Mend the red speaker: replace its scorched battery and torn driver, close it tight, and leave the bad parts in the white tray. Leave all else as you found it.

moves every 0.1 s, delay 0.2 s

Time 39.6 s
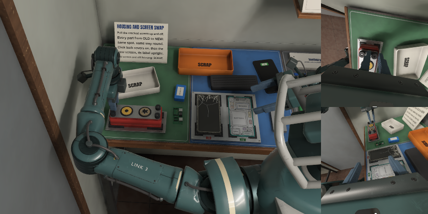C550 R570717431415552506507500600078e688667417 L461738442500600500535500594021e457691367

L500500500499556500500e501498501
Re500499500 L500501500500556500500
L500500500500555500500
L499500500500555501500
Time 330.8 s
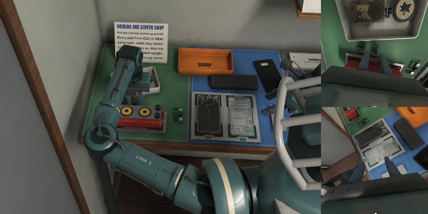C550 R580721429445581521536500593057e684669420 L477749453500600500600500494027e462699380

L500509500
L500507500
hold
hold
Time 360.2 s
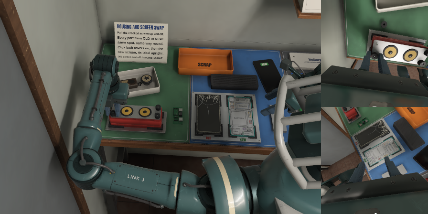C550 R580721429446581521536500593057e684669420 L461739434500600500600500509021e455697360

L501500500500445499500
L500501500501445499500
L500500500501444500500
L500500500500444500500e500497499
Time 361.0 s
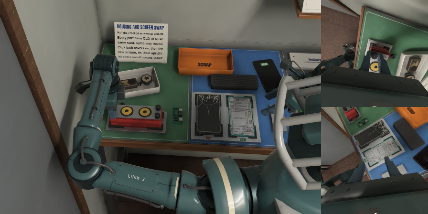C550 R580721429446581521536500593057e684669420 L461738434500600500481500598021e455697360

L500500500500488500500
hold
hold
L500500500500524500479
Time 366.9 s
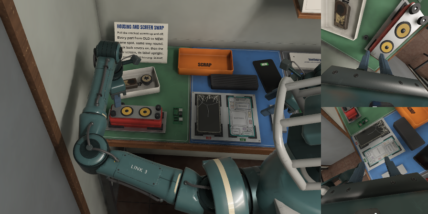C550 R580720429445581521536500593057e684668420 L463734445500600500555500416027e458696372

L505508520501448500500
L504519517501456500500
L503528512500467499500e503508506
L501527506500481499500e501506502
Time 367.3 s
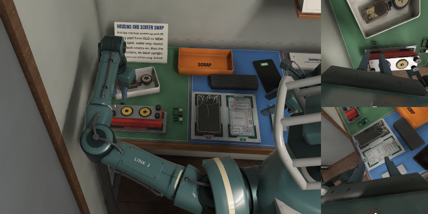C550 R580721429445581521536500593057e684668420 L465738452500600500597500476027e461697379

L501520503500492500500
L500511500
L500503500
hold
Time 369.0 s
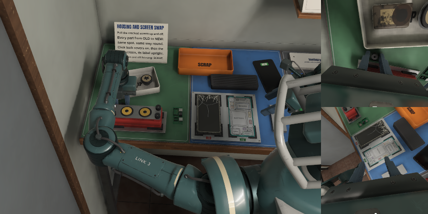C550 R580721429445581521536500593057e684668420 L466753454500600500600500494026e461702379

hold
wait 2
L499497500500500500490
L499494500
L500489500
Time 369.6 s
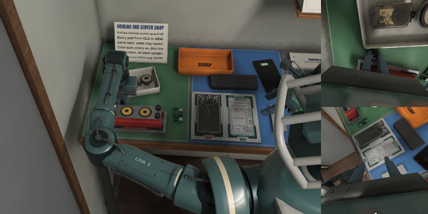C550 R580721429445581521536500593057e684668420 L466752454500600500600500494016e461702379

L501484500
L500475499500494500500
L499469498500485500500
L498473494499469500500
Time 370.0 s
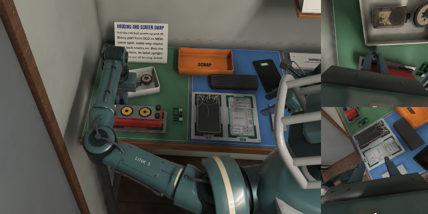C550 R580721429445581521536500593057e684668420 L466745454500600501600500497016e461699379

L497480491499455500500e498491493
L496489491500448500500e497493493
L497494492500446500500e497498493
L498497493500446499500e497500494
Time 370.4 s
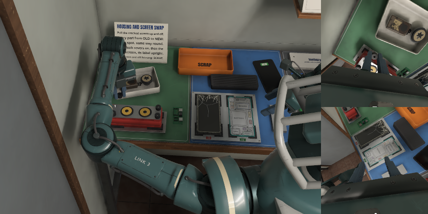C550 R580721429446581521536500593057e684669420 L464736451500600500584500555016e461696377

L497498493500446499500e497499493
L497498492500445500500
L497498492500445500500
L497498492500445500500
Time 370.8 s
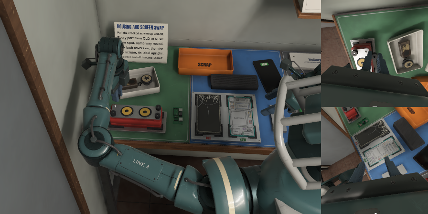C550 R580721429446581521536500593057e684668420 L463735448500600500518500598016e459696374

L497498492500446500500
L498499493500448500500e497499491
L498500494500451500500e498498494
L498501494500463500500e498499494
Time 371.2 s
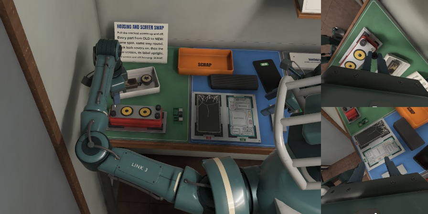C550 R580721429445581521536500593057e684668420 L462734444500600500442500581016e458696371

L498502495500476500500
L499501497500488500500
hold
hold
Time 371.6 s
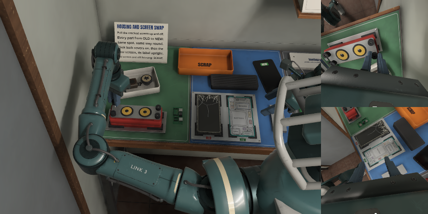C550 R580721429445581521536500593057e684668420 L461734442500600499415500552016e457696369

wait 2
L500500500501500499500
L501502500
L500505500
L500506500
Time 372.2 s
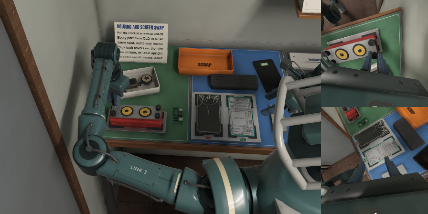C550 R580721429445581521536500593057e684668420 L461735442500600500414500552016e457696369

L500505500
L500504500
L500505500
hold
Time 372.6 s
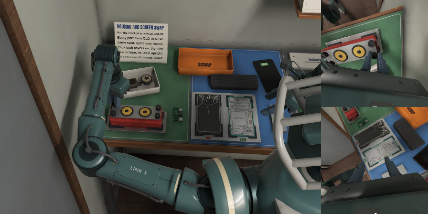C550 R580721429445581521536500593057e684668420 L461737442500600500414500552016e457697369

L500502500
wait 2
L500502500500523500500
L500502500500546501500
L500502500500556501500
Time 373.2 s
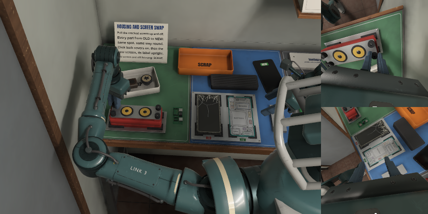C550 R580721429445581521536500593057e684668420 L461738442500600500416500555016e457697369

L500502500500556501500e500498500
L500502500500557501500
L500502500500557501500
L500502500500557501500
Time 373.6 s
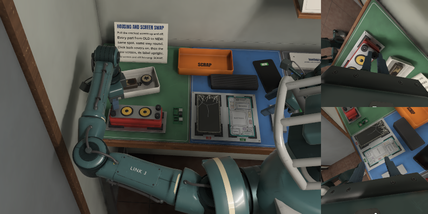C550 R580721429445581521536500593057e684668420 L461738442500600500482500598016e457697369

L500502500500556501500
L500502500500556501500e500498500
L500502500500557501500
L500502499500557501500
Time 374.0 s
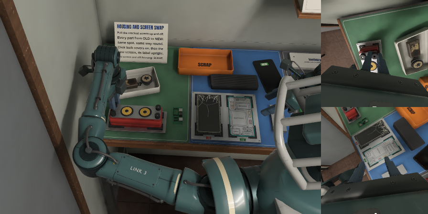C550 R580721429445581521536500593057e684668420 L461738442500600500561500579016e457697369

L500502499499556501500
L500502499499557501500
L500502500499557501500e500499499
L500502500500556501500
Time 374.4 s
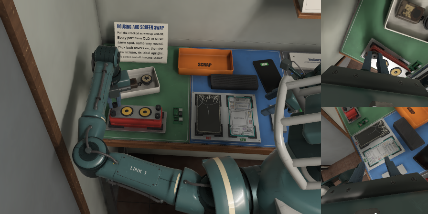C550 R580721429445581521536500593057e684668420 L461738442500600500600500507016e457698369

L500502500500556501500
L500502500500556501500
L500502500500556501500
Re500500499 L499502500500556501500e500498499
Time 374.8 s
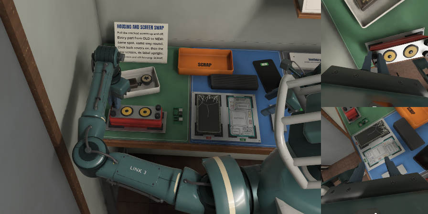C550 R580721429445581521536500593057e684668420 L461738442501600500572500431016e457698369

L499502500500556501500
L499502500500556501500
L500502500501557501500
L500502500501556501500
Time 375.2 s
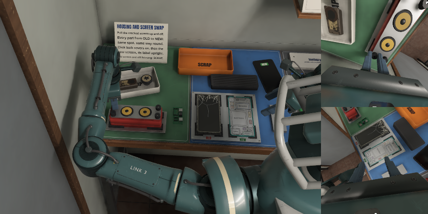C550 R580721429445581521536500593057e684668420 L461738442501600500497500400016e457698369

L500502500500556501500e500499498
L500502500500556501500
L500502500500552501500
L500502500500533500500
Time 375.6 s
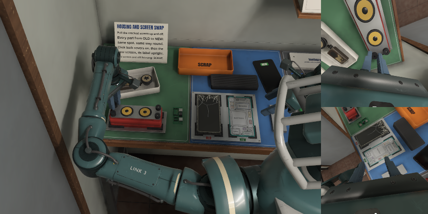C550 R580721429445581521536500593057e684668420 L461738442500600500423500436016e457698369

L500502500500512500500
hold
hold
L500500500
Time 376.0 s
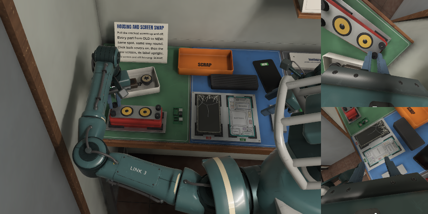C550 R580721429445581521536500593057e684668420 L461738442500600500404500470016e457698369

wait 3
L500501500500477500510
L500502501500453500505
L500502501500444500500
L500500500500445500500
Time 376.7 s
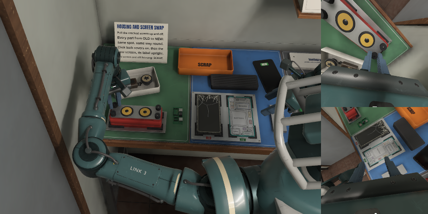C550 R580721429445581521536500593057e684668420 L461738442500600500420500440021e457698369

L500499500500444500500e500499498
L500500500500444500500
L500500500500445500500
L500500500500444500500
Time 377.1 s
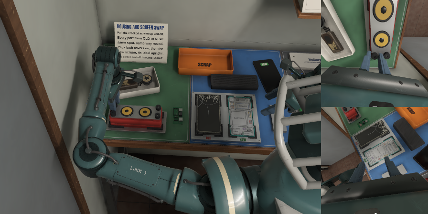C550 R580721429445581521536500593057e684668420 L461738442500600500490500400021e457698369

L500500500501444500500e500498499
L500500500501445500500
L500500500500444499500
L500500500500444499500
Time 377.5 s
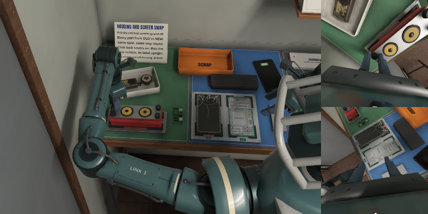C550 R580721429445581521536500593057e684668420 L461738442499600500567501426021e457698369

L500500500500444500500e500499499
L500500500500444500500
L500500500500444499500
L500501500500444499500
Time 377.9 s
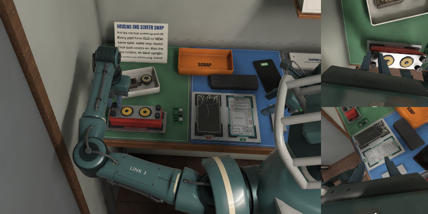C550 R580720429445581521536500593057e684667420 L461738442500600500600500501021e457698369

Re500500499 L500500500500444500500e500498499
L500500500500445500500
L500500500500445500500
L500500500500444500500
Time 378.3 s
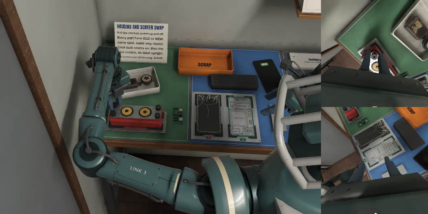C550 R580721429445581521536500593057e684668419 L461738442500600500567500575021e457698369

L500500500501444500500
L500500500501444500500e500498499
L500500500500445499500
L500500500500444499500
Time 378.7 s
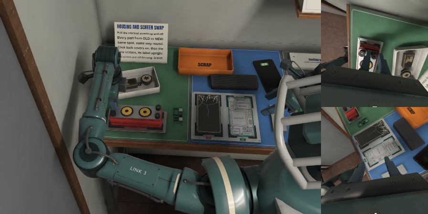C550 R580721429445581521536500593057e684668419 L461738442500600500490500599021e457699369

L500500500500444500500
L500500500500448500500
L500500500500467500500e500499498
L500500500500492500490
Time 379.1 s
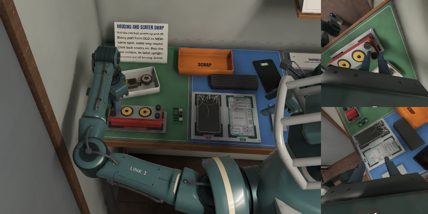C550 R580721429445581521536500593057e684668419 L461738442500600500420500561021e457699369

L500500500500521500500
L500500500500544500500
L500500500500554500500
L500500500500556500500e500498498
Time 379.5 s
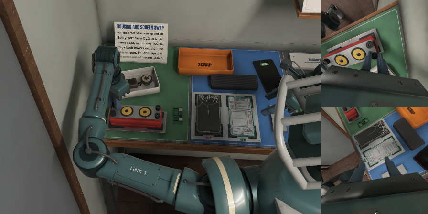C550 R580721429445581521536500593057e684668419 L461738442500600500436500577017e457699369

L500500500500556500500
L500500500500556500490
L500500500500556501500
L500500500500556501500
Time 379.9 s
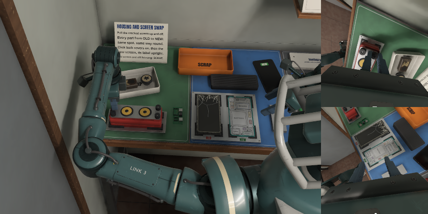C550 R580721429445581521536500593057e684667420 L461738442500600500514500599016e457699369

Re500500499 L500500500500556500500e500497499
L500500500500555500500
L500500500500555501500
L500500500500556501500
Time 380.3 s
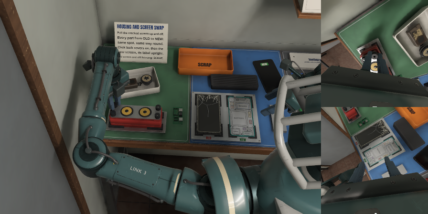C550 R580721429445581521536500593057e684667419 L461738442500600500583500556016e457698369

L500500500500556500500
L500500500500556501500
L500500500500556501500e500498498
L500500500500556501500
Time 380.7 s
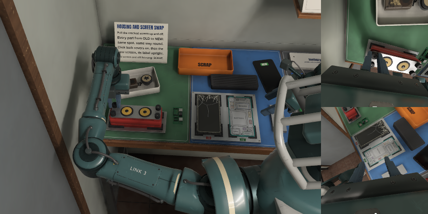C550 R580721429445581521536500593057e684667419 L461738442500600500597500476016e457699369

L500500500500556501500
L500500500500556501500
L500500500500556501500e500498498
L500500500500556501500
